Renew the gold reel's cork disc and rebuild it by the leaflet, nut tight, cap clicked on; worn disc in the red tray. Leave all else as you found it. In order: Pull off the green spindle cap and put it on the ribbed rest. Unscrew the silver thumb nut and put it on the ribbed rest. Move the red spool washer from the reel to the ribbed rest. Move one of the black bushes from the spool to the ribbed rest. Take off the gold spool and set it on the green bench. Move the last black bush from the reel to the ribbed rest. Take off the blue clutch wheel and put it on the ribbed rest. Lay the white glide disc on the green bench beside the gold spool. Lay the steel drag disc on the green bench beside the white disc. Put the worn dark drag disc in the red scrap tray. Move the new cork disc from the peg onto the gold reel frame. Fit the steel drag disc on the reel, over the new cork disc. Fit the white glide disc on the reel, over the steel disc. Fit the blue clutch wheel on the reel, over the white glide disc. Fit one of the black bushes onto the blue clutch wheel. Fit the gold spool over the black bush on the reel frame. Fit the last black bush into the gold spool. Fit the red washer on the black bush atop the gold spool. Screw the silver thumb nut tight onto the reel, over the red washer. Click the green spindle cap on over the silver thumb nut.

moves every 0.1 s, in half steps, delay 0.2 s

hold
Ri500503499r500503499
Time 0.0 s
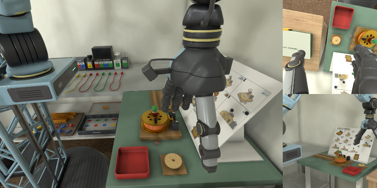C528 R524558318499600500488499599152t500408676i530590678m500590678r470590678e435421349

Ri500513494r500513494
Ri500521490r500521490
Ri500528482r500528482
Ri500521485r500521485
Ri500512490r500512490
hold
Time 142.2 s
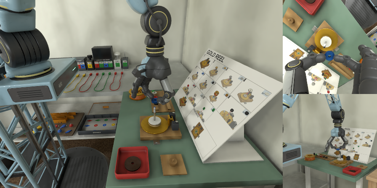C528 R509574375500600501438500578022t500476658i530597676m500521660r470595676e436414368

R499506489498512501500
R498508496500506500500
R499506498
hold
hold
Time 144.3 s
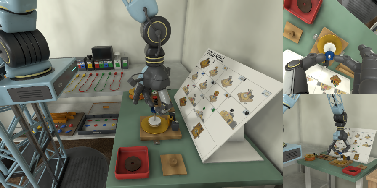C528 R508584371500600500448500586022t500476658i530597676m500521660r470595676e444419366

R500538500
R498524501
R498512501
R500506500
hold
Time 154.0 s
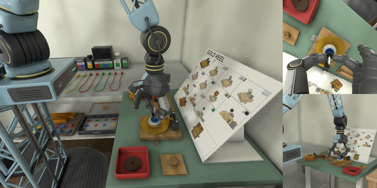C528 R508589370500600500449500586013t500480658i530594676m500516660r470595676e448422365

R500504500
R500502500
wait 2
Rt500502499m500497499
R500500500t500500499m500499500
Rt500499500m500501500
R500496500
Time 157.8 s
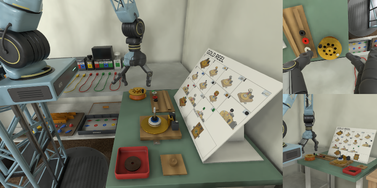C528 R489584440500600500402500519105t500434676i530623659m500563678r470624657e448416396

hold
R500500500
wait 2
R500516500
R501532502
R501544502
R501544502
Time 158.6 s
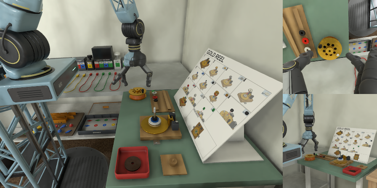C528 R489586439500600500402500519105t500434676i530623659m500563678r470624657e450418397

R498534501
R500522500t500504500i500502498m500498500
R500510500500502500500t500507500m500494500
R500504500500504500500
Rt500504500m500494500
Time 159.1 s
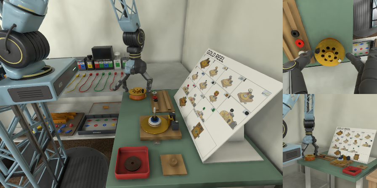C528 R489595440500600500402500519103t500436676i530623659m500562678r470624657e456422401

R500500500t500497500m500499500
Rt500501500i500501499m500492500r500499501
Rt500506500i500498502m500486500r500495504
Rt500510500i500494505m500481499r500491507
R500498500t500510500i500492507m500484499r500492507
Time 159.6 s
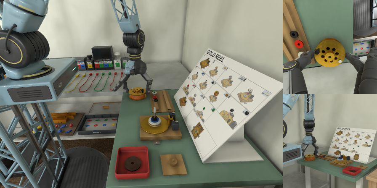C528 R489595440500600500402500521096t500438676i530622660m500557678r470624658e457422401

R500492500t500514500i500491507m500482499r500492506
R500484500i500493505r500492506
R500478500i500495504r500492506
R499476498r500492505
R500470496500504500500
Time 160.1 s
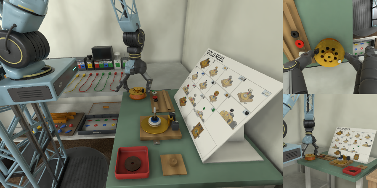C528 R489594440500600500402500521093t500439676i530612668m500555678r470613667e455421400

R503460488500510500500m500481499r500498501
R512450461502520499500r500496502
R518446431500526500500i500501499r500495503
R524450408500530500500
R529458399501532502500
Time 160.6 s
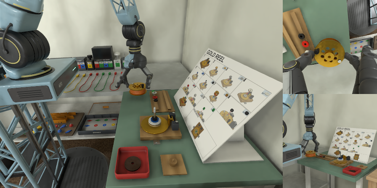C528 R490584435500600500405500530093t500439676i530606671m500555678r470604672e445415393

R531466394501534502500
R531468389500534500500
R527468391499532498500
R528468393498532501500
R530468392498532501500
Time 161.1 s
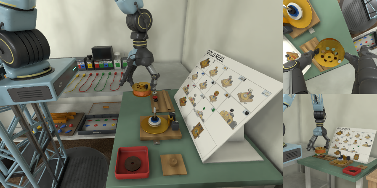C528 R497575412500600501416499554093t500439676i530603673m500555678r470600674e436411383

R530470392498532501500
R528470393499532498500
R528474397499532498500
R524488413498530501500
R519506433498526501500
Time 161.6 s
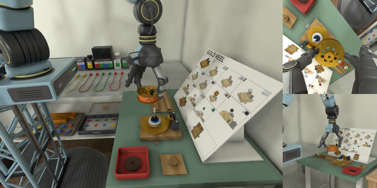C528 R505566382500600501436500577093t500439676i530603673m500555678r470600674e429410374

R509530464498516501500
R504544485
R500542500
R499528503499500498500
R499514503
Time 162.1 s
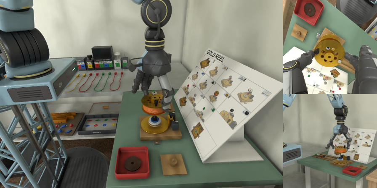C528 R508572370499600500449499586093t500439676i530603674m500555678r470600674e435414369

R500506500
hold
R500500500
hold
hold
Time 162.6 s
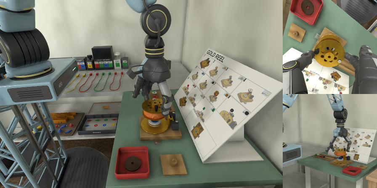C528 R508575370500600500449500586093t500439676i530603674m500555678r470600674e436414369

hold
R500504500
R498508501
R498508501
R498504501
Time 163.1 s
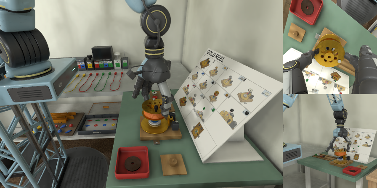C528 R508576370500600500449500586093t500439676i530603674m500555678r470600674e437415368

R500504500
R500504500
hold
hold
hold
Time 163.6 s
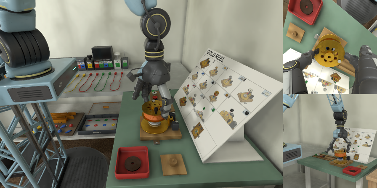C528 R508577371500600500449500586093t500439676i530603674m500555678r470600674e438415368

R500506500
R500514500
R500526500
R500534500
R498540501
R500538500
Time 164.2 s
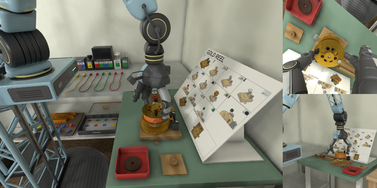C528 R508582371500600500449500586093t500439676i530603674m500555678r470600674e442418367

R500528500
R500516500
R500508500
R500504500
R500502500
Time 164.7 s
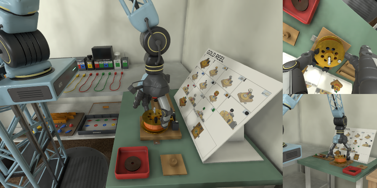C528 R508588371500600500449500586093t500439676i530603674m500555678r470600674e447421366

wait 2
Rt500506500i500503498m500491500
Rt500501500i500501500m500500501
R500498500t500499500m500501500
R500496500t500499500
R500480500t500499500m500500499
R500464500t500499500m500501500r500502499
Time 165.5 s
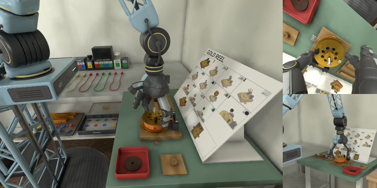C528 R508588371500600500449500586096t500438676i530603674m500558678r470600674e447421366

R498452501500498500500t500495500i500503498m500506500r500504497
R500456504500496500500t500503500i500521484m500498500r500524482
R503470514500490500500t500507500i500521484m500493500r500523483
R504482527500482500500t500512500m500488500
R504492536500480500500t500512500m500488498
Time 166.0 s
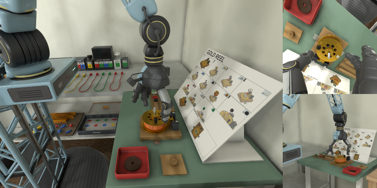C528 R508580371500600500448500585101t500436676i530608670m500560678r470606671e440417367

R503498539500480500500m500488493
R503502539500482500500m500489488
R505504538501482502500t500505497m500489485
R505504538501482502500t500508492m500490488
R505504538500482500500t500510487m500490493
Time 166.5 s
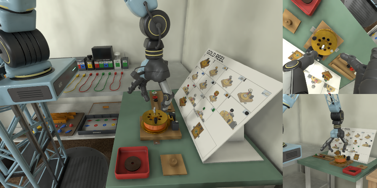C528 R509578380500600500434500575067t500449676i530624657m500540669r470624657e440416370

R503504539500482500500t500511484m500490497
R503504539500482500500t500511488m500490499
R504504536500482500500t500508493m500495500
R504504536500484500500t500506498m500495500
R503504539500484500500t500505500m500497500
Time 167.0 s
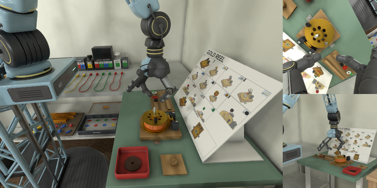C528 R510579389500600500423500563036t500465659i530624657m500525660r470624657e443417372

R503506539500482500500t500505501m500497500
R505506538500482500500t500505501
R505504538502482499500t500506500
R505504538502482499500t500505500
R502504537500484500500t500499500m500499500
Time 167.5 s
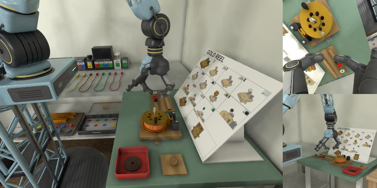C528 R511580399500600500414500551025t500472658i530624657m500521660r470624657e447418375

R504506536500484500500t500501499i500497502m500496498r500497503
R505506538500482500500t500501500i500501500m500500501r500501500
R504508536500482500500t500501500m500499500
R504510536500482500500t500503499i500498502m500497499r500497502e519508515
R504514536500480500500t500502500i500501499m500501500r500500499e520510515
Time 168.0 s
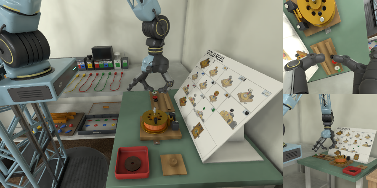C528 R512582408500600500407500537021t500475658i530623658m500519660r470624657e451420377

R503518534500480500500r500503497e521512512
R503522530500480500500r500505496e524516508
R504526527500480500500e528516507
R502530521502482499500r500504496e529518506
R501532515502484499500r500502498e527518505
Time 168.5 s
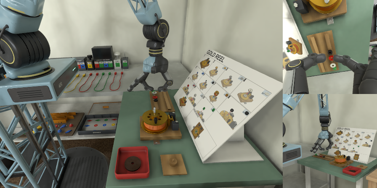C528 R513586417500600500402500520019t500477658i530624657m500520660r470622659e457424380

R500528509500486500500e521518503
R500522504500490500500
R501512502
R500508500500498500500
hold
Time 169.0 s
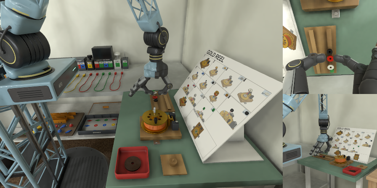C528 R513593420500600500400500508020t500477658i530625657m500520660r470625657e462428380

hold
hold
R498516501
R500532504
R500536504
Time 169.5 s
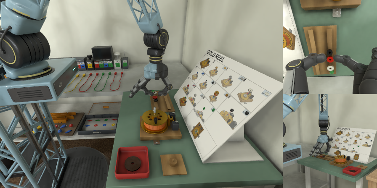C528 R513594420500600500400500507020t500477658i530625657m500520660r470625657e463429381

R501526502t500502500m500499500
R500516500499502498500t500505500m500495500
hold
R500502500500502500500t500504500
Rt500499500m500500501
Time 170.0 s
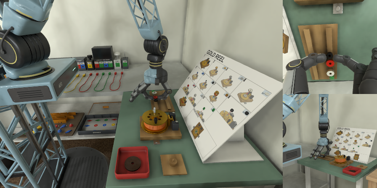C528 R513600420500600500400500508015t500480658i530625657m500518660r470625657e467432383

Rt500500499i500498502m500497499r500498502
Rt500502498i500495505m500494497r500493506
Ri500493506m500495497
Rt500504498i500492506m500495497r500493506
R500492500i500492506r500492506
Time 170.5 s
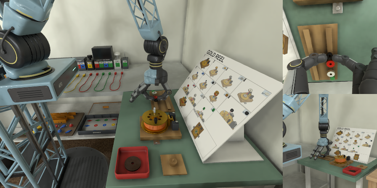C528 R513600420500600500400500509013t500480658i530623659m500516660r470621660e467432383

R500484500i500492506r500492506
R500480500i500492505r500492506
R499478498500502500500i500492505r500492505
R498470496500506500500i500492505r500493504
R498462487500512500500i500492505r500497502
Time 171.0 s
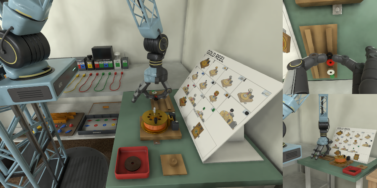C528 R513598420500600500400500509013t500480658i530611667m500516660r470612668e466430382

R496452464500520500500i500492505r500495503
R493448439500530500500i500492504m500495498r500495503
R489450414500536500500r500497502
R490458401501538502500r500498501
R491464393501538502500i500497501
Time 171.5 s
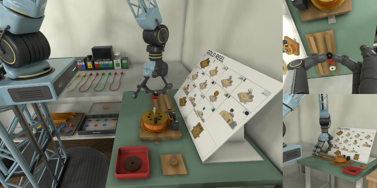C528 R512587412500600500403500526013t500480658i530598675m500516660r470602673e453422377

R490466392500540500500r500500499
R486468393500540500500r500499500
R488470397500538500500
R490476407500534500500r500495502
R492484424498528501500
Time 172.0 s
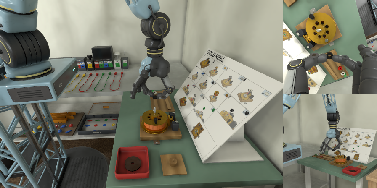C528 R510578388500600500416500554013t500480658i530595676m500516660r470601674e442417370

R495496449498520501500
R498502472498514501500r500497501
R498506487500508500500
R500504496
hold
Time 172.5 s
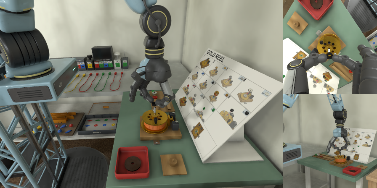C528 R508575371500600500431500572013t500480658i530595676m500516660r470596676e436415366

R500502500
hold
hold
hold
R501504502
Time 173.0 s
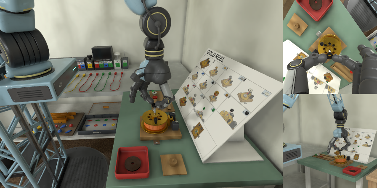C528 R508576370500600500431500573013t500480658i530595676m500516660r470595676e437416365

R502508504
R501508502
R500506500
R500506500
hold
R500504500
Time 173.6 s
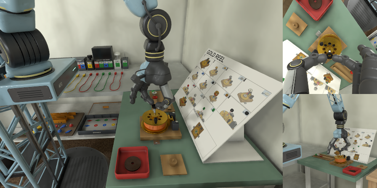C528 R508577371500600500431500573013t500480658i530595676m500516660r470595676e438416365

hold
hold
hold
R500506500
R500514500
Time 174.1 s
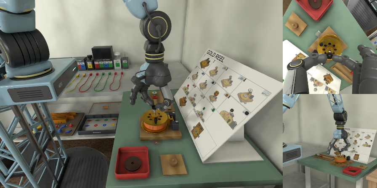C528 R508578371500600500431500573013t500480658i530595676m500516660r470595676e439417365

R500528500
R500534500
R500532500
R500522500
R500510500
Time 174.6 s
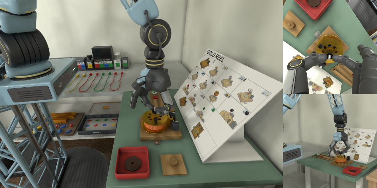C528 R508584371500600500431500573013t500480658i530595676m500516660r470595676e442419364

R500506500
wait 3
R498500501t500502499m500497499
Rt500501500m500499500
Rt500499500m500501500
R500496500
R500482500t500498500m500502500
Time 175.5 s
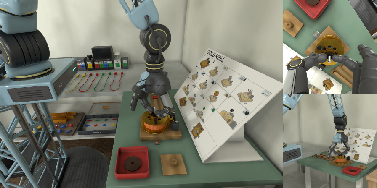C528 R508586371500600500431500573013t500480658i530595676m500516660r470595676e444420363

R500466500t500497500i500509496m500504500r500509496
R500460504500498500500t500498500i500517491r500519490
R502466513500494500500t500499500i500517491m500502500r500520489
R503480534500486500500t500497500i500516489m500503500r500517489
R506494559500478500500i500514489m500503500r500512491
